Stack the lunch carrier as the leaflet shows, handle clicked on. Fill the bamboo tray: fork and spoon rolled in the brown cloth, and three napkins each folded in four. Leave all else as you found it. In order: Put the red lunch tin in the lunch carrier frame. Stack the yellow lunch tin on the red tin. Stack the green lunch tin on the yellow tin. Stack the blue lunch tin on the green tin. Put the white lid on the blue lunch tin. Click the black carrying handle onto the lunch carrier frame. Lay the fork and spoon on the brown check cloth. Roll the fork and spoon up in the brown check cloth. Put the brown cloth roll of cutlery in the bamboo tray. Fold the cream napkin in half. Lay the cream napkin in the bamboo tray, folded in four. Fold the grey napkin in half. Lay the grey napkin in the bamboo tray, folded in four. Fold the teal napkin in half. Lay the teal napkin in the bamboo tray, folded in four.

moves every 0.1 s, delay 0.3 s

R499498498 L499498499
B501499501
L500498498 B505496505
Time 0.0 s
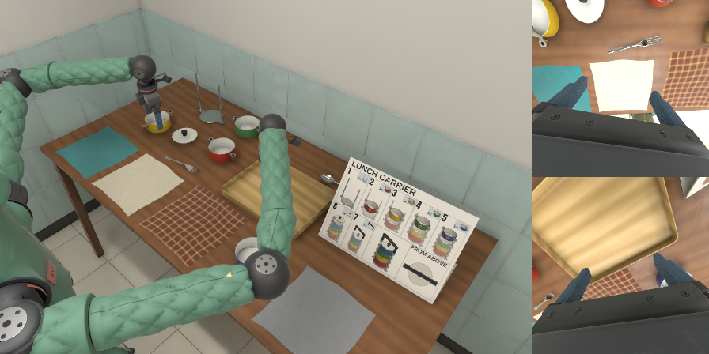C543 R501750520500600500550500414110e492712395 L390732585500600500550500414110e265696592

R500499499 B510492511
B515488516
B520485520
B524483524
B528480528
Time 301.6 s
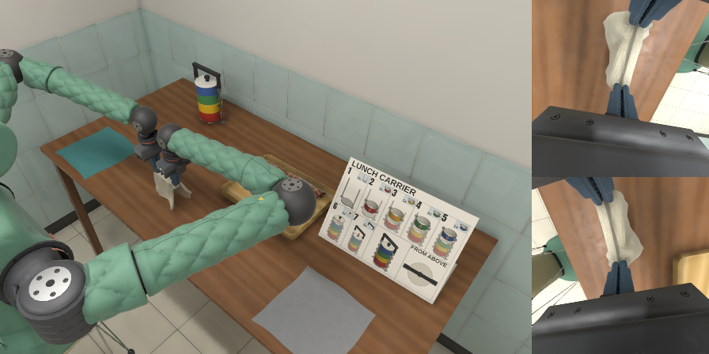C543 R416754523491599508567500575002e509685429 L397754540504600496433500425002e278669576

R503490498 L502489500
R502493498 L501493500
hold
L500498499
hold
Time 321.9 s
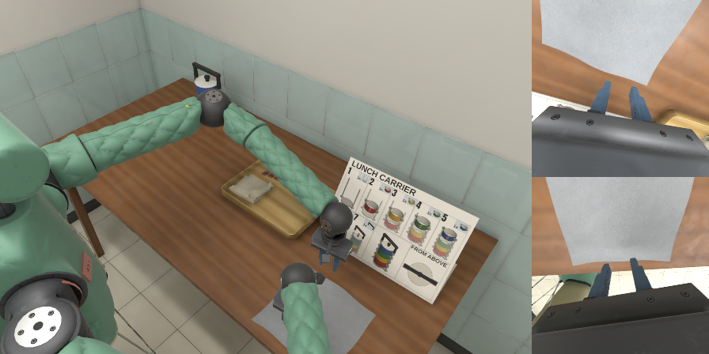C543 R512771393500600500581500441035e506689270 L543770441500600500420500560033e453681524

R497511499500505500500 L511512489e513517479
R498514500 L509515491e511517480
R498511500 L507510493500500500500
R498506500 L503504496
L500499499
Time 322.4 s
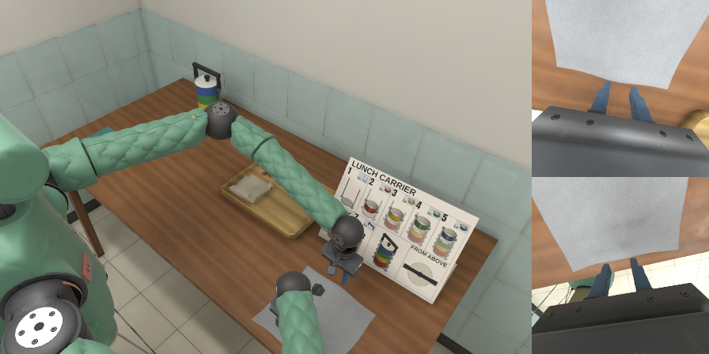C543 R510776391500600500572500430035e505691269 L549776434500600500428500570033e458685517

hold
hold
hold
hold
R499501500 L499500500
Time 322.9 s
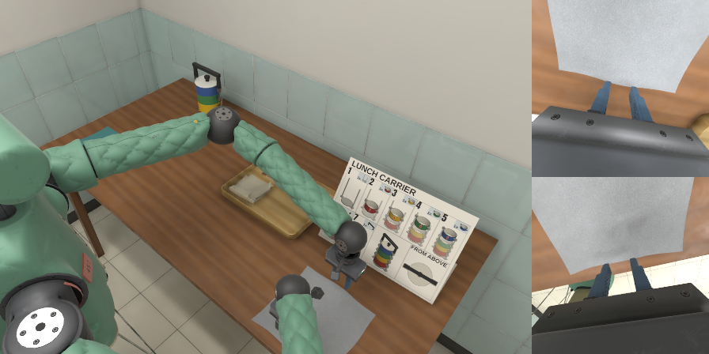C543 R509778391500600500572500430035e505692269 L551778433500600500428500570033e459687514

R499503500 L498502501
R499505501 L498504501
R498506501 L498506501
R498508500 L498508501
R498509500 L498510501
R498510500 L498511501
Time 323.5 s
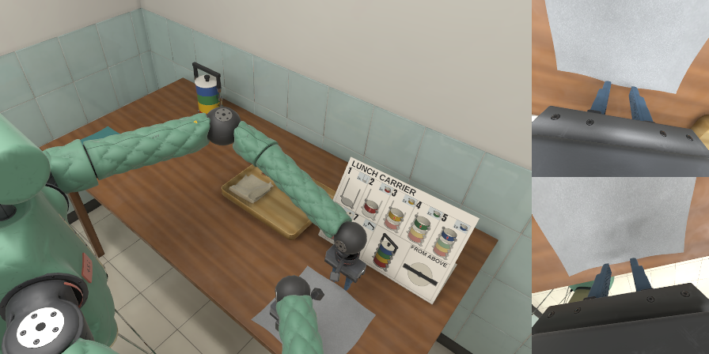C543 R510780391500600500572500430035e505694269 L551780433500600500428500570033e459688514

R498510501 L498510501
R499509501 L499508501
R499507500 L499506501
R498505500 L499505501
R498503500 L498503501
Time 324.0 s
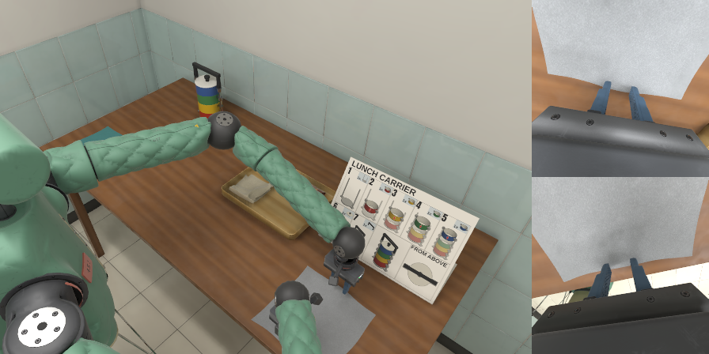C543 R509786391500600500572500430035e506696270 L551786433500600500428500570033e459692514

R499501500
L499499501
hold
hold
hold
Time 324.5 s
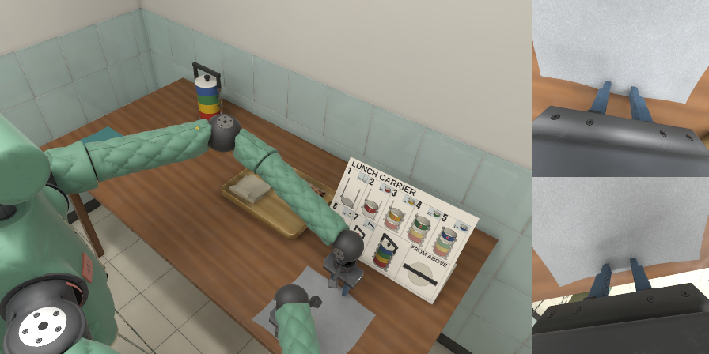C543 R509789391500600500572500430035e506697271 L550789434500600500428500570033e459694513

R499499500 L498500500
R499501500 L498501500
R499502501 L499502500
R499502500499500500496 L499502500500500500496
R499502500
hold
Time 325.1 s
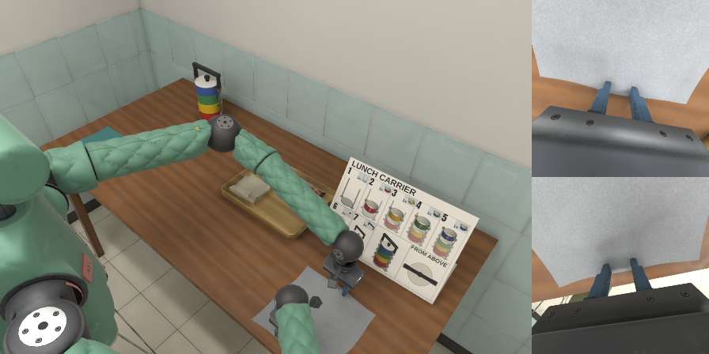C543 R509789391500600500572500430035e506697271 L551789434500600500428500570033e459694513

R499502500500501500496 L499502501500500500497
hold
R499502500500500500500
R499502500500500500496 L499502501500500500496
hold
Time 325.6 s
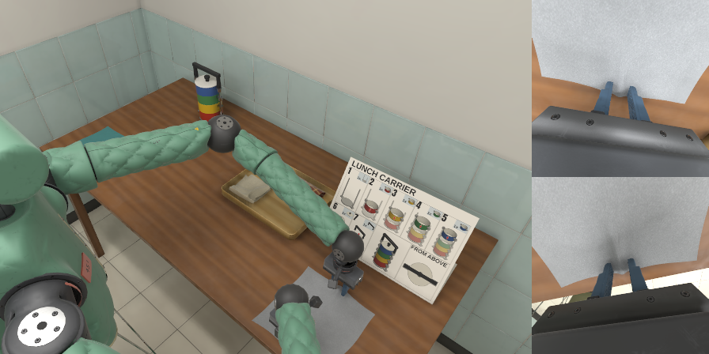C543 R509789391500600500571500430027e506698271 L551789434500600500428500570027e459694513

R498501500500500500497 L498501500500500500497
hold
R499501500500500500496 L498502500500500500496
hold
R498502500500500500497 L498501501500500500497
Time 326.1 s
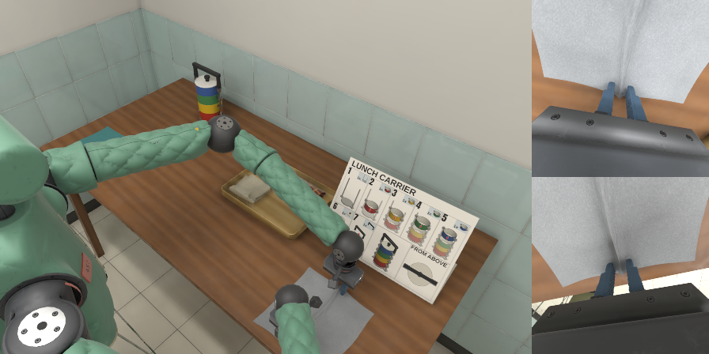C543 R509789391500600500571500430021e506698271 L551789434500600500428500570021e459694513

hold
R499501500500500500496 L499501500500500500496
hold
R498501500499500500497
R498502500 L498502501
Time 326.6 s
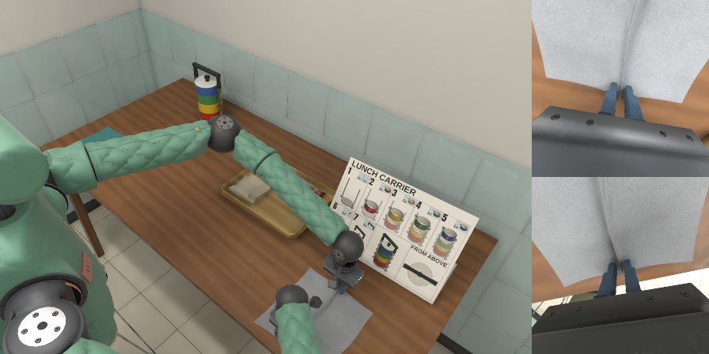C543 R509789391500600500571500430011e506698271 L551789434500600500428500570011e459694513

R499502500500500500504
hold
R499501500 L499501500
hold
L498502501
